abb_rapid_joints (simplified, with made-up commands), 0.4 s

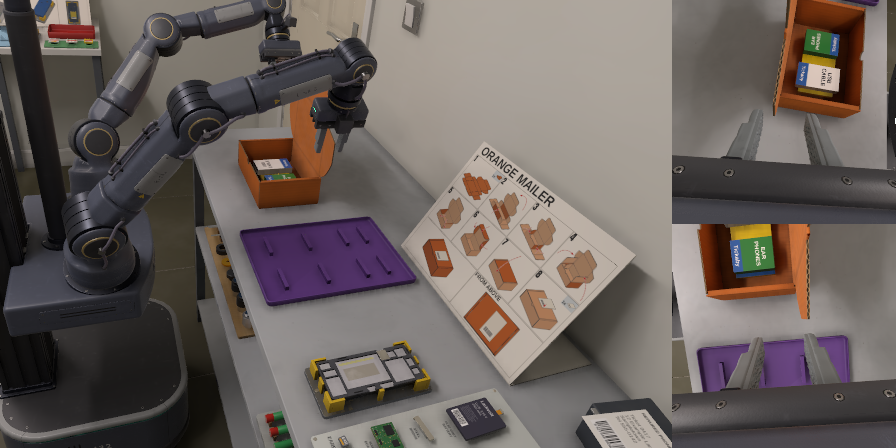R joints -7 36 0 38 -2 106 -83, 557 -192 983, 0 32 -95, 100 0 0, 40. L joints 12 37 27 40 2 100 -75, 570 198 984, 4 -62 -78, -100 -9 2, 42. Torso joints 284. Base. Camera 127 -1185 1479, 36 76 -54, 93 -35 12
T_ROB_R: MoveAbsJ [-7.5,36.2,0.2,37.7,-1.5,106.4,-82.6], v10, fine, tool0;
T_ROB_R: g_MoveTo 40.0;
T_ROB_L: MoveAbsJ [12.3,37.1,26.9,40.2,2.1,100.4,-75.3], v10, fine, tool0;
T_ROB_L: g_MoveTo 41.5;
Set_torso [284.3];
Set_base [0.0,0.0,0.0];

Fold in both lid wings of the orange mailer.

T_ROB_R: MoveAbsJ [-6.4,38.8,0.7,34.2,-0.4,106.9,-83.0], v40, fine, tool0;
T_ROB_L: MoveAbsJ [11.6,40.6,27.9,34.4,2.0,104.8,-79.7], v60, fine, tool0;
Set_base [0.1,-0.1,0.0];
